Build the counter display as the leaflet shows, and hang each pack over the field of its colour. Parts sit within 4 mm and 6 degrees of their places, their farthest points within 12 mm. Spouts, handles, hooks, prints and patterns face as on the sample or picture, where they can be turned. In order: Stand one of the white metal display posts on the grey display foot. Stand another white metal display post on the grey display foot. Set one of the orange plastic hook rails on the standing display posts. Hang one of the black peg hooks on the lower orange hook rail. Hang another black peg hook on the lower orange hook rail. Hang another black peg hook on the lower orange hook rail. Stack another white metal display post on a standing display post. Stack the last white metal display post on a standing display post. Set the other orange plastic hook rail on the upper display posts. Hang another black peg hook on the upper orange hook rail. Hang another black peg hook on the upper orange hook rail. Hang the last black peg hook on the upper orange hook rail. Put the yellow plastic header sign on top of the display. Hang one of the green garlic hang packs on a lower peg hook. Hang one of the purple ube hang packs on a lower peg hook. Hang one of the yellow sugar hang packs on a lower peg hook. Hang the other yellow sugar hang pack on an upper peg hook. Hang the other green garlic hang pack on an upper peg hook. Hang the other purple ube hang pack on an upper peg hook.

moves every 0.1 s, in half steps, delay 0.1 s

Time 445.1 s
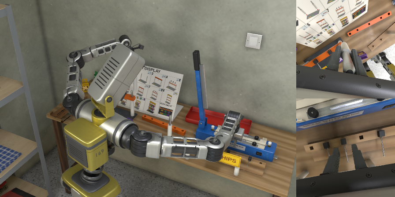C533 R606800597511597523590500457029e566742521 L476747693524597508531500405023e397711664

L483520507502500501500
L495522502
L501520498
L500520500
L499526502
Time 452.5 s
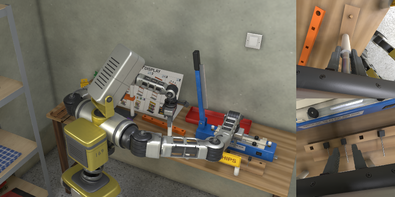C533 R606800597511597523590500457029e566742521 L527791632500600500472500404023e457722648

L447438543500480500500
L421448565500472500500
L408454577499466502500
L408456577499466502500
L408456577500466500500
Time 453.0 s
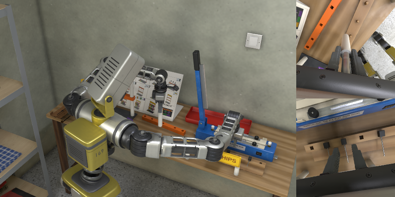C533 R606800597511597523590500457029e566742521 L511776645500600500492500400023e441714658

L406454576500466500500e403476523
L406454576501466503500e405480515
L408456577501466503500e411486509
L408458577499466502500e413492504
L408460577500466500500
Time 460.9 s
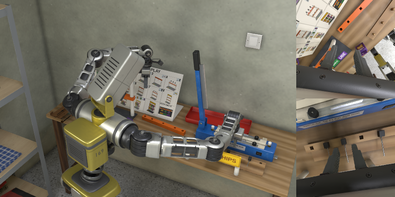C533 R606800597511597523590500457029e566741521 L494764682498600497495497400040e427707660

L560600469502534496500
L562600470501534498500
L560598469501536498500
L557596470501534498500
L547580477501528498500
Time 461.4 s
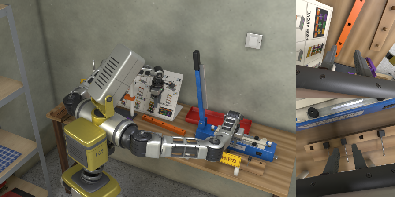C533 R606800597511597523590500457029e566741521 L511793674499600499461498408040e443722659

L536558482501520498500
L521534490501512498500
L508514497
L502502501
hold
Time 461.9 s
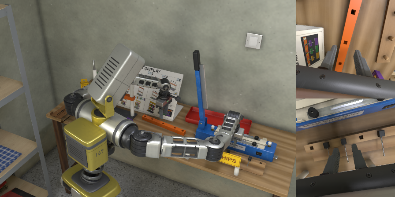C533 R606800597511597523590500457029e566741521 L520807670500600499446499416040e452732654

hold
L497518501503500499500
L497538501
L498554499
L500558500500502500500
L498550499
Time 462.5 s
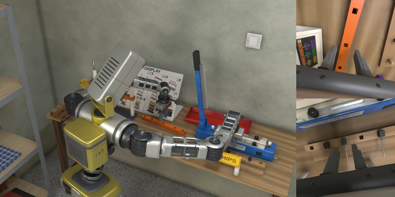C533 R606800597511597523590500457029e566741521 L519816670500600500446500416040e453738653

L500538500
L500530500
L500526500
L500514500
L500504500
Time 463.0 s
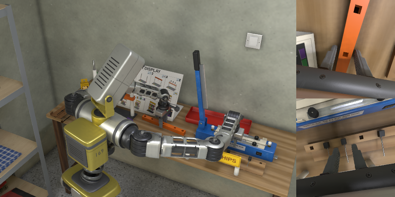C533 R606800597511597523590500457029e566741521 L519825670500600500446500416040e455743652

hold
L500500500500500500460
hold
hold
hold
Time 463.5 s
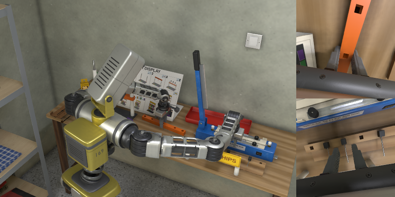C533 R606800597511597523590500457029e566741521 L519825670500600500446500416026e455743652

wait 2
L500480500
L498456499
L487434496e478444522
L471420490500498500500e462426528
L451412487
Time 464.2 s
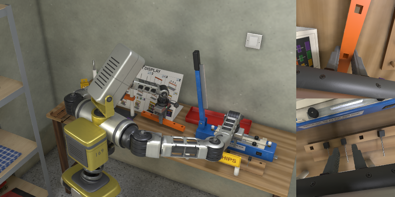C533 R606800597511597523590500457029e566741521 L516812669500600501446501416026e449732656

L435408479500498500500
L427408477
L426408479499496502500
L425410485
L422410495497498501500
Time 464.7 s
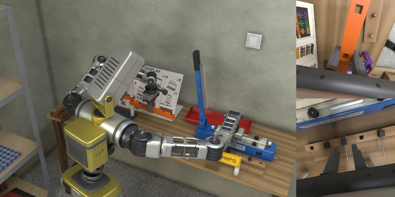C533 R606800597511597523590500457029e566741521 L499790664500600501448501415026e432715662

L420414512497496501500
L420420527e414466497
L420426540499498502500e416474494
L419428551502498501500e419486493
L420432558500498500500e426494492
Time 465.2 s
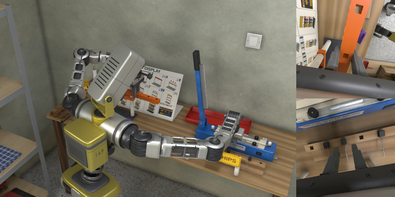C533 R606800597511597523590500457029e566742521 L474766671500600501450501413026e403705662

L419432560499496502500
L421432559
L421432559502498501500
L419432560502498501500
L420434558500496500500
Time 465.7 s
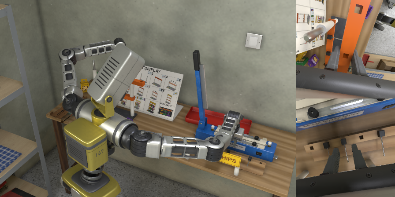C533 R606800597511597523590500457029e566742521 L452747687500600501452501412026e387705659

L425436556e475492488
L431442553e485488490
L446454540501498503500e494494495
L462468526e498492495
L482484513
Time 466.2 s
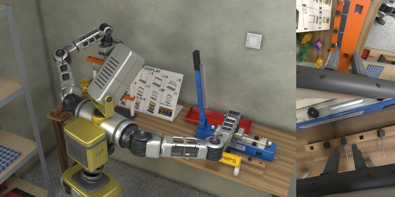C533 R606800597511597523590500457029e566742521 L436734699500600500454500411026e383703657

L496494504
L499500502500500500500
hold
hold
hold
L512504517
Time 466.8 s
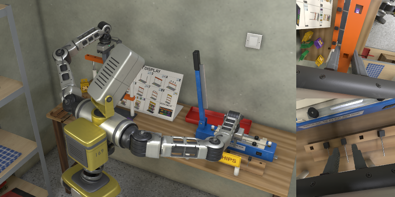C533 R606800597511597523590500457029e566741521 L435733700500600501454500411026e383703657

L520512537
L524516546
L523518543
L517520529
L507520513
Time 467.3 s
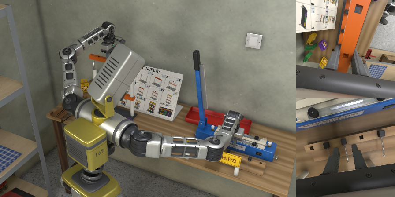C533 R606800597511597523590500457029e566741521 L440736709500600500454500411026e391703660

L501520503
L500520500
L500522500
L500528500
L500536500
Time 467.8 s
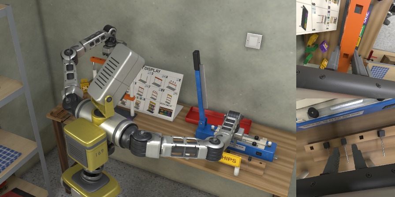C533 R606800597511597523590500457029e566741521 L441743711500600501454500411026e391705661

L500540500
L498540499
L499540497
L500534500
L500524500
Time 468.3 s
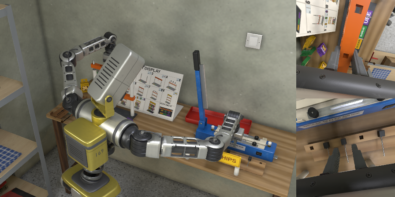C533 R606800597511597523590500457029e566741521 L441755710500600501454500411026e388711662

L499512497
hold
L500502500
hold
R499502502 L500504500498500499517
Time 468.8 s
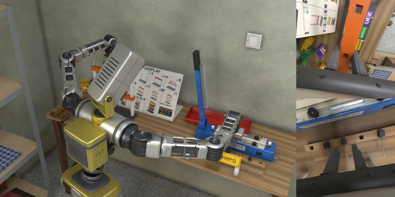C533 R606800597511597523590500457029e566741521 L441757710500600501454501411026e387711662

R496516504500502500500
R492534507 L499502502500500500500
R495548511
R499554511
R502546510
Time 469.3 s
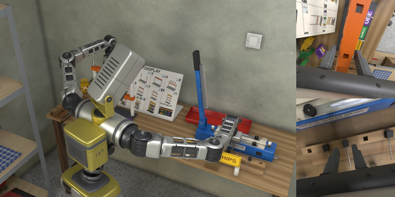C533 R605808599511597523590500456029e566744523 L441757710500600500454500411043e387711662

R503536508
R504528506
R504524506
R503514504
hold
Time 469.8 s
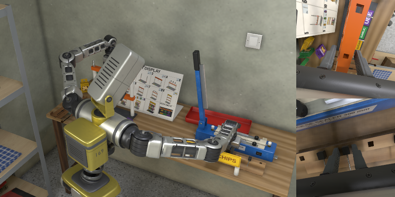C533 R606817601511597523590500456029e565748527 L441757710500600500454500411043e387711662

hold
R499500502500502500471
R500500500
hold
hold
hold
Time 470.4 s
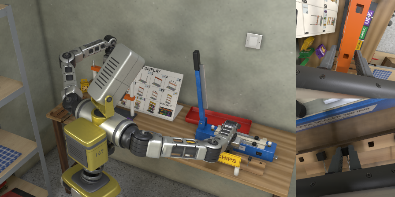C533 R606817601512597523589500455015e565749527 L441757710500600500454500411043e387711662

hold
R500480500 L500478500e506486496
R499458502 L502456496500498500497e508478493
R496440503 L503450477499486497500e494480490
R489432504 L504458455498472495495
R461428507500498500500 L511482428497450492500
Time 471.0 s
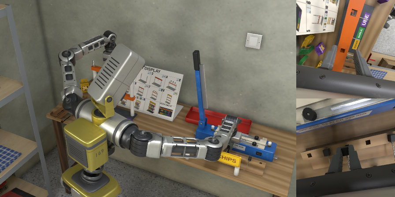C533 R605805602512597523589500455015e566744525 L441748705502600500464501407034e386707660

R430430506 L521512408498430490496
R416432489e502464456 L537542418499426488500
R411434472 L550560440500432487500e486510497
R410436464 L546554461498448490500
R410436464 L533538474499464493500
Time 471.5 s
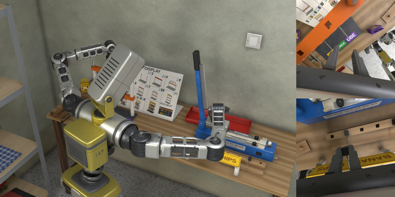C533 R583786597512596524590499456015e566735513 L451757687511599503524501403030e378710658

R412438465 L517522488500482496500
R419444469499498502500 L506506496501494498497
R438456476
R459470484 L500500500
R479486494
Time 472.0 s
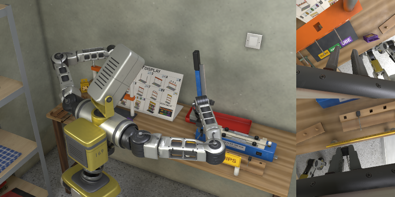C533 R564772590512597523590500456015e564731506 L453760685513599505533501405027e379710659

hold
R500500500
hold
R500500500
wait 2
B500500502
B500500507
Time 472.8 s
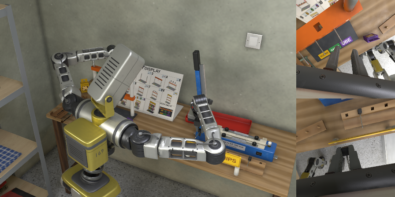C533 R563772590511597523590500457015e564731506 L453760685513599505532500405027e378710659

B500500515
B500500522
R499500502 B500500530
B500500537
L497500501 B500500544
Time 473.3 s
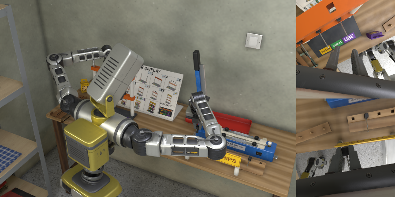C533 R559772600509597524593500464015e568731519 L442760685512599506540501408027e368710652

B501500550
B501500556
R499500502 B500500561
B500500566
L498500499 B500500570
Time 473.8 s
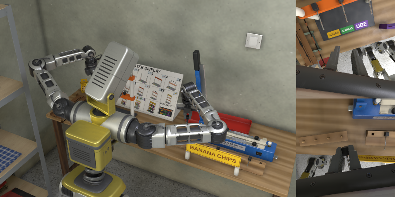C533 R546772624504597525599500485015e572731548 L413760683511599508559500419027e347710633

B500500573
B501500576
B501500579
L500500500 B500500581
B500500581
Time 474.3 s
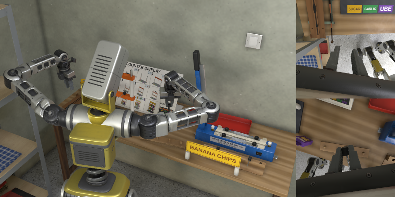C533 R519772652496597525599500514015e566731587 L375760669508599511580500439027e326710601

B500500581
B501500580
B501500579
B500500576
B500500573
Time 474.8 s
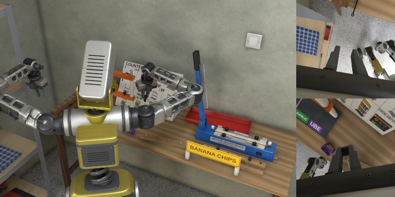C533 R484772671489597523590500544015e549731623 L342760643504599513594500467027e316710564

B500500570
B501500566
B501500562
B500500556
B500500550
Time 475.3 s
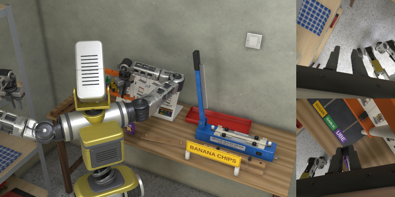C533 R455772678484597520577500564015e531731644 L323760617501599514600500490027e316710538

B500500544
L501500503 B500500537
R502500501 B500500530
B500500522
B500500515
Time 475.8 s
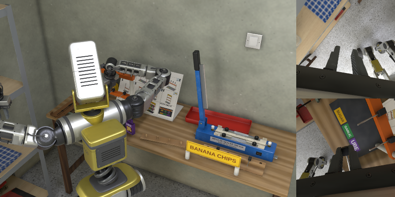C533 R434772678481597517566500575015e515731657 L313760597499599514600500506027e319710518

R503500499 L501500503 B500500508
hold
hold
hold
hold
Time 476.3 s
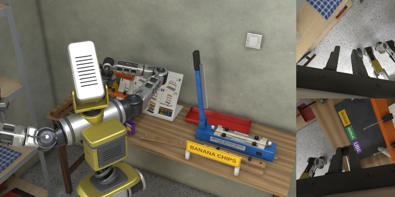C533 R431772678480597516563500577015e512731659 L312760594498599513600500509027e320710515

R502488510500514500500
R505474522500530500500
R509458536500548500500
R511446546500562500500
R514438552500572500500
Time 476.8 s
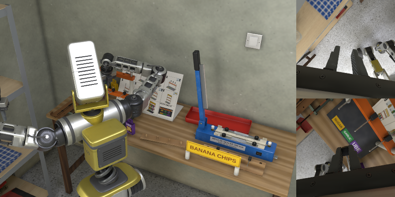C533 R432765684485597521583500556015e510730660 L312760594498599513600500509027e320710515

R514434554501576498500
R514434554501576498500
R514434552500576500500e457456505
R514438547500572500500e462438496
R514444543500564500500e464432491
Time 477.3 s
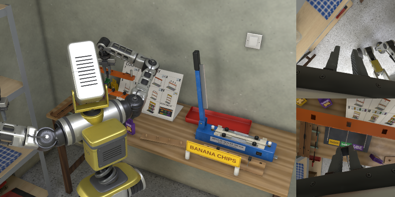C533 R436747698503597525599500487015e499721663 L312760594498599513600501509027e320710515

R510456534500550500500e470446489
R506470523503534499500e475464492
R503486513503518499500e487482496
R501496503
hold
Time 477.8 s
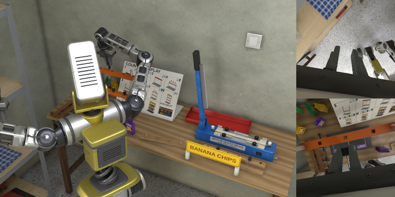C533 R438738705512597523589500454015e492708661 L312760594498599513600500509027e320710515

hold
R509510518
R518520531
R515524528
R508522515
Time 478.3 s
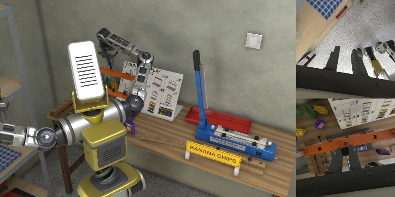C533 R441742710512597523589500454015e493710661 L312760594498599513600501509027e320710515

R504522506500500500500
R501522503
R499524502
R500526500
R500526500
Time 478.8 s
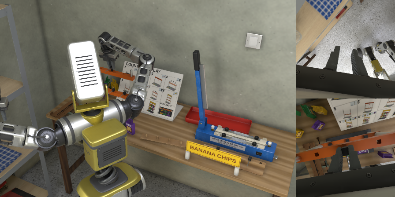C533 R441747711512597523589500454015e494712662 L312760594498599513600500509027e320710515

R497522501
R500514500
hold
hold
hold
R500506500497500501517
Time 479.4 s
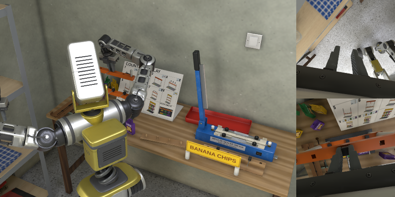C533 R441751711512597523589500454015e495714662 L312760594498599514600500509027e320710515

hold
hold
hold
R501492498
R498474495
R499458484503494499500
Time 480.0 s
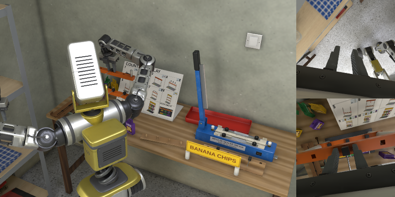C533 R441750710511597522589500454032e494713662 L312760594498599513600500509027e320710515

R504458469503486499500
R516480450505470498505
R528514431510450498500
R525542428511440496504
R503562439512436499500
